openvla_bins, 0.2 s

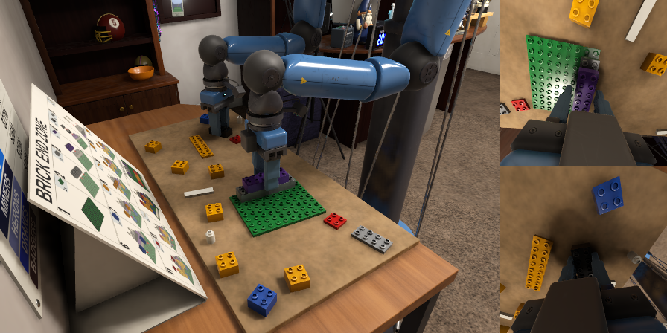R -87 -112 957, 4 84 54, 53 -47 70, 30. L 33 23 690, 4 84 53, -40 -48 78, 43. Base. Camera 446, -4 -84 -54

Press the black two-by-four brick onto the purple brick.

129 125 125 128 126 127 0 128 124 126 128 128 128 118 128 128 128
